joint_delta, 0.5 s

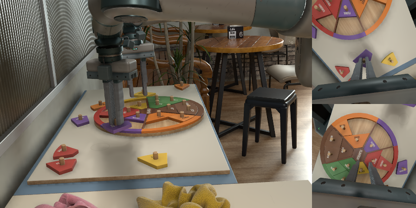R joints 88 26 -89 89 -86 86 -58, 638 -89 854, -7 10 -99, 86 51 -1, 35. L joints 103 38 -110 104 -83 76 -34, 602 200 859, 0 0 -100, -99 12 0, 12. Torso joints 618. Base. Camera 192 1116 1198, 29 -91 -29, -96 -29 -6

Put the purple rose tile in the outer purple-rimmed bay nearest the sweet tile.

R481455528172499436663500 L494356504453516474946488 B500500500
